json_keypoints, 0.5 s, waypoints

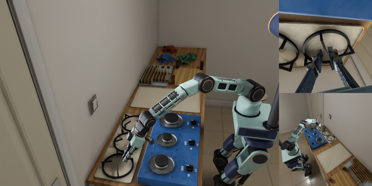R 696 433 915, 43 17 -88, -36 93 1, 20. Base. Camera 339 1294 1886, 24 -82 -51, -97 -25 -5
{"arm": {"points": [643.8, 412.3, 1021.0, 702.9, 414.6, 914.7, 688.6, 451.8, 915.1]}, "base": [0.0, 0.0, 0.000]}

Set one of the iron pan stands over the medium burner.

{"arm": {"points": [643.8, 411.6, 1016.7, 699.1, 424.1, 910.5, 692.0, 442.8, 910.8]}, "base": [0.0, -0.1, 0.000]}
